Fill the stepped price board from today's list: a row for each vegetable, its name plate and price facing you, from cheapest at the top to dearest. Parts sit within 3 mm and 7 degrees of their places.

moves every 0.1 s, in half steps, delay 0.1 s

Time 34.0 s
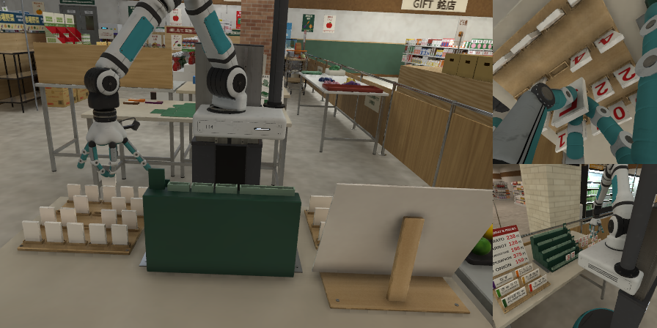C519 R410597489500600500500500400006t500490647i600467640m507510646r494509646l404469642e458465546

R602484493l502501501
R605496496
R604506500
R602514503
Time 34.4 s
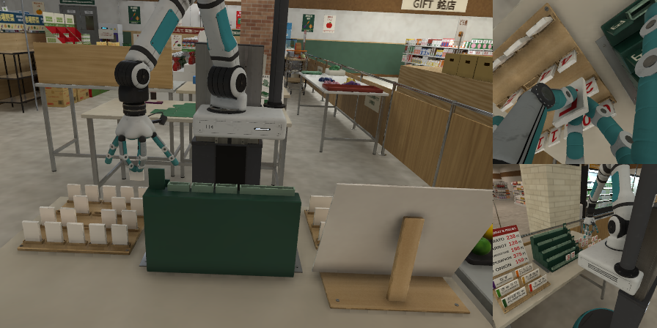C519 R431593487500600500500500400006t500490646i600467640m507510646r494509646l407470644e469460551

R599522504r504492495l502501501
R598532505
R591542508
R581550507
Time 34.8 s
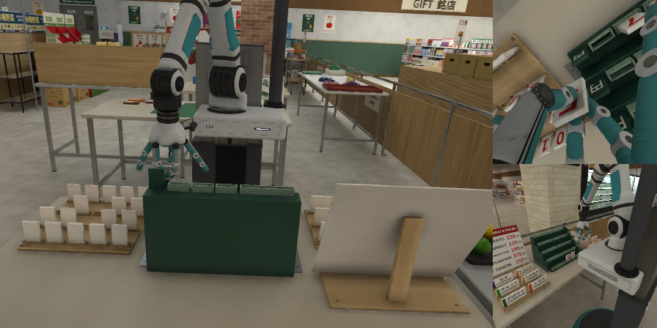C519 R453598488499600500500500400006t500490647i600468640m507510646r493509646l408470644e475459551

R563556507
R540558504
R520550503
R506538502
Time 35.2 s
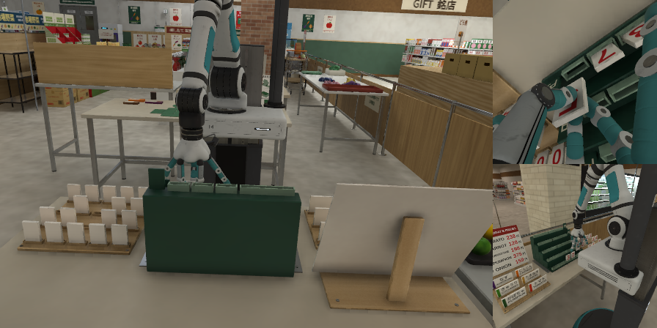C519 R467610489500600500500500400006t500490647i600468640m507510646r493509646l409471645e478462543

R500524503
hold
R499500502
hold
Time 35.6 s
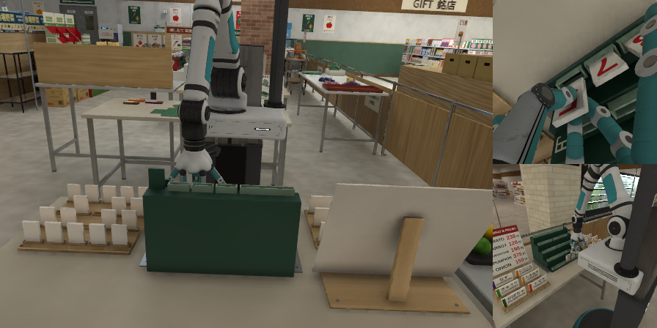C519 R468616489500600500500500400006t500490647i600468640m507510646r493509646l409471645e477465538

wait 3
R498500503
hold
hold
R499498502
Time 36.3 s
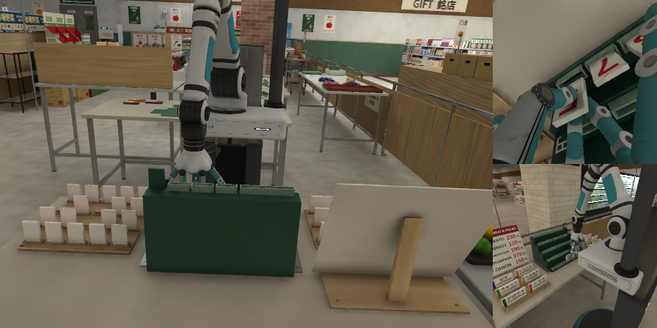C519 R468616489500600500500500400006t500490647i600468640m507510646r493509646l409471645e477465538

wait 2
R498506503
R498514503
R499524502
R499528502
R499526502t500509495m496492495l501500500
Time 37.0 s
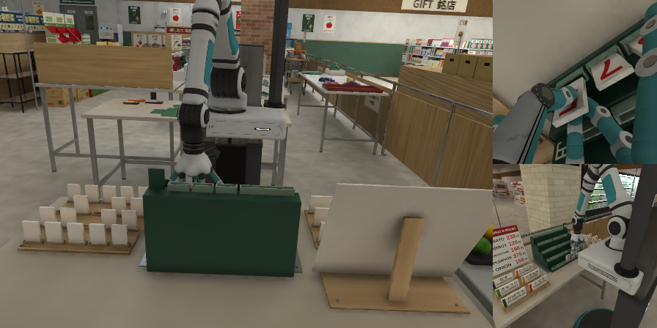C519 R468619489500600500500500400006t500490647i600468640m507510646r493509646l409471645e477466535

R499518502
R500508503
Rr503492496l501500500
hold
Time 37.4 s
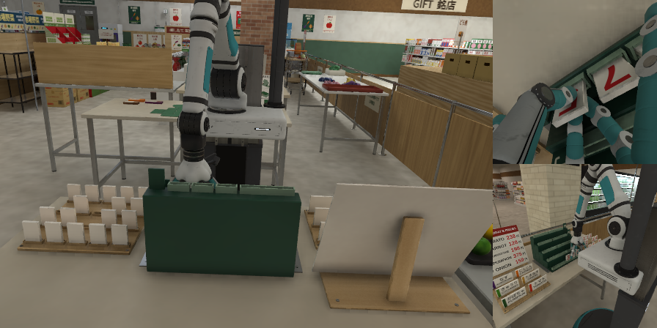C519 R468624489500600500500500400006t500490647i600468640m507509646r493509646l410471645e476469531

hold
R499500502t500505498m498496498r502496498
Rt500501500m500499500r501500500l499500500
Rt500499500m500501500r500501500
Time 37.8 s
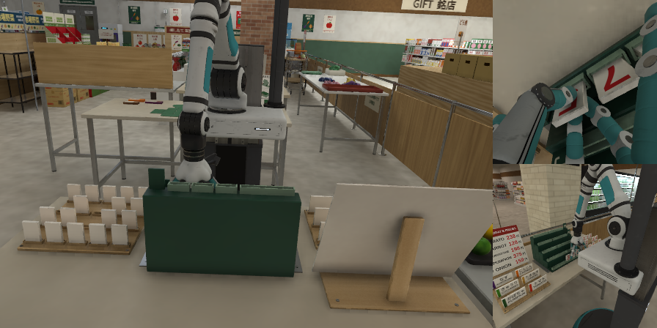C519 R468624489500600500500500400006t500490647i600468640m507509646r493509646l411471645e476469531

Rm501501500r499501500
Rt500499499
Rt500499499m501501499r499501499
Rt500495499m503504499r497504499
hold
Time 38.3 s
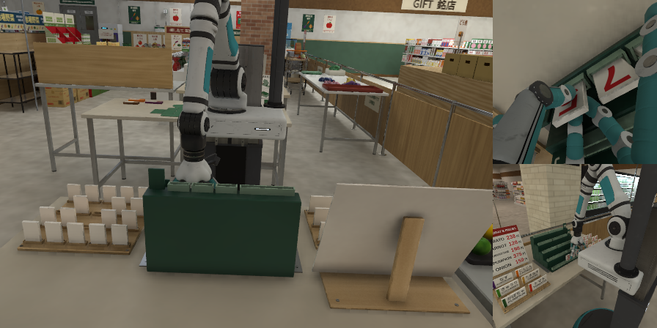C519 R468624489500600500500500400010t500488647i600468640m508511646r492511647l410471645e476469531

Rt500496500i503499498m502503500r498503500l495498497
Ri507498494m500501501r499501501l487496492
R499486502l484495490
R499464502i504499497
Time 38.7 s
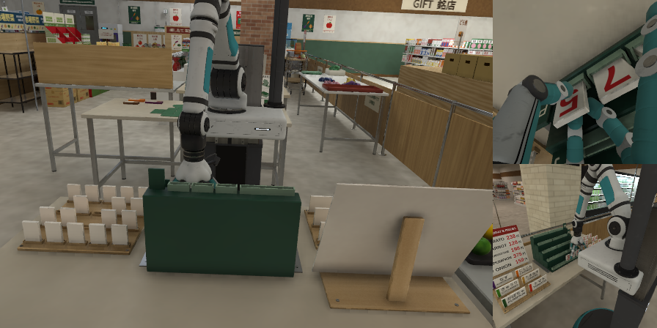C519 R468624489500600500500500400018t500483646i602467638m510514646r490514646l406469643e476469531

R494446501i510497491l489496492
R487436500l492497494
R472436496i507497493l494498495
R453444491i505498495
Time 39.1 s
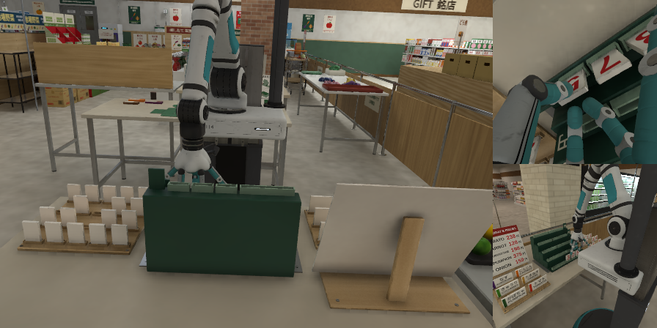C519 R467614489500600500500500400018t500483646i607465634m510514646r490514647l390464632e477464540

R430458486
R412468479l499500499
R402480476i502499498
R400492472
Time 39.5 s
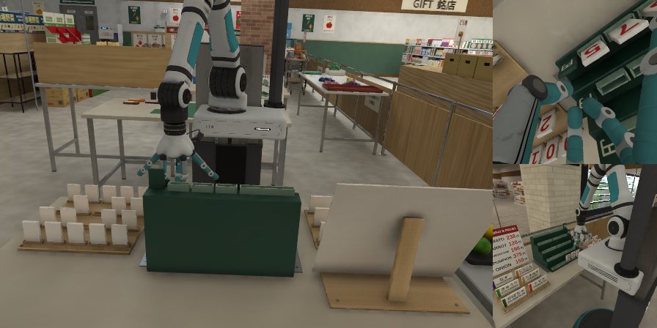C519 R453604486501600500500500400018t500483646i608465633m510514646r490514647l388463630e473462545

R401504471l498499498
R402512466
R406520464l498499498
R412526464i505499495
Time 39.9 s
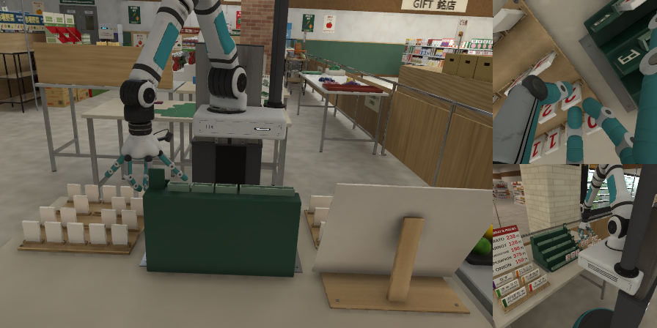C519 R432605479501600500500500400018t500483646i608464634m510514646r490514647l388463630e464467539

R422534467
R437542473
R457546484
R478548493
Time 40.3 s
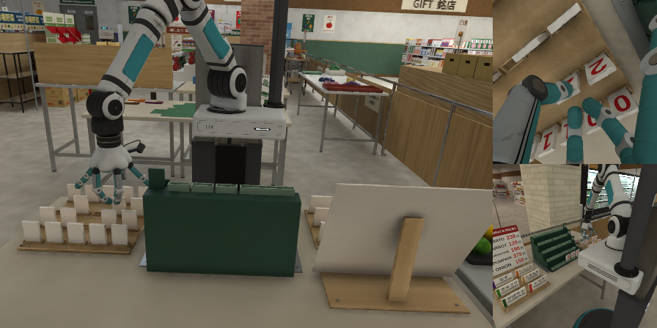C519 R415612471501600501500501400018t500483646i608465633m510514646r490514647l387463629e453476530

R491546498
R500542500
R502528501
R502512501
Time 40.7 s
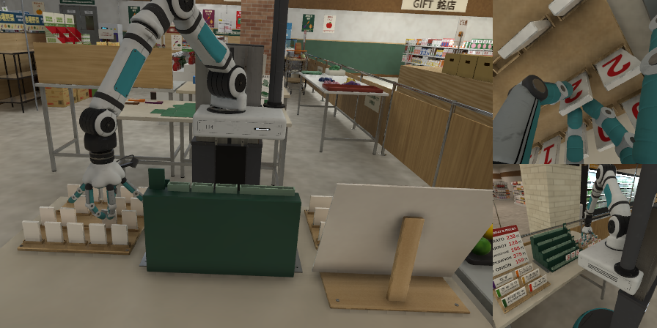C519 R411622470501600500500500400018t500483646i608465633m510514646r490514647l387463629e449483525

hold
hold
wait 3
R503498502
hold
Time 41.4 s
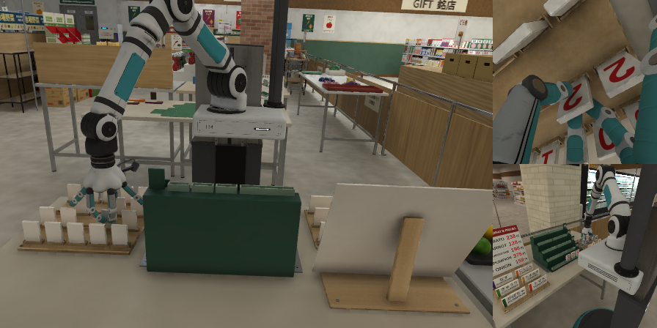C519 R411624470500600500500500400018t500483646i608465633m510514646r490514647l387463629e448484525

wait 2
Rt500503500m498497500r502497500
Rt500505500m498496500r503496500
Rm497496500r503496500
Rt500505500m497496500r503496500
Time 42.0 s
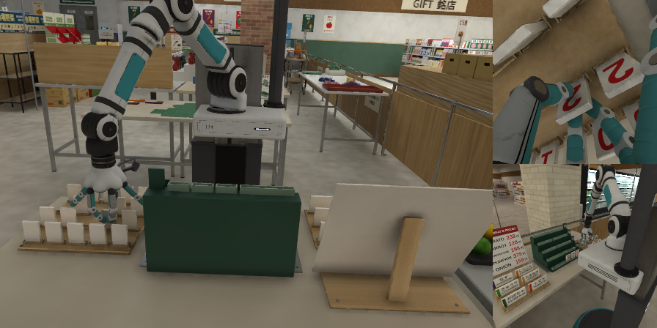C519 R412624470500600500500500400014t500485647i608465633m509512647r491512647l387463629e448484525

Rt500505500m497496500r503496500
Rt500501500m497495500r503495500
Rt500502498i504499496m498497498r502497498l501500500
Rt500506495i502499498m496495495r504495495l502501502
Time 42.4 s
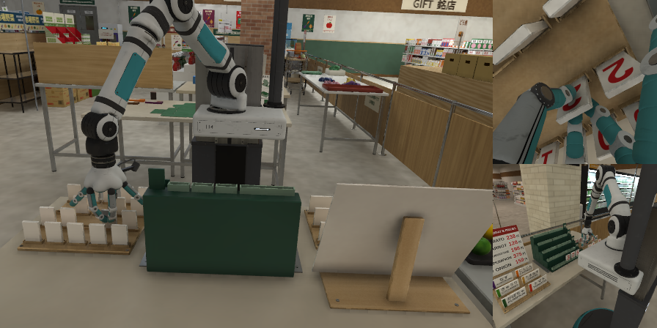C519 R412624470500600500500500400007t500488648i608465633m507510648r493510648l387463629e448484525

Rt500511493i499500501m495494494r506494494l506502505
Ri496501503l506502505
R500486503i495502504l506502505
R500464503t500509495i495502504r505493495l506502505
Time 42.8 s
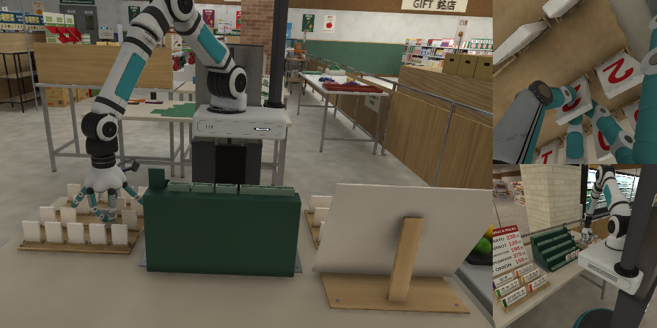C519 R412624470500600500500500400006t500489646i607465635m507509646r494509646l392465633e448484525

R504436501i494502504l506502505
R510412503i495502504l506502504
R525402504m495494495l506502504
R542404508i497501502l506502504
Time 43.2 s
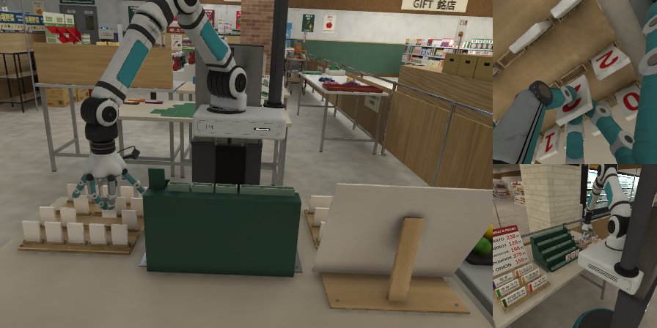C519 R413612470500600500500500400005t500489646i600468640m507509646r494509646l398467638e452477530

R564418509i500499500l507502504
R583436514
R599454517i501500499
R607468516i501500500m495494496l504501502
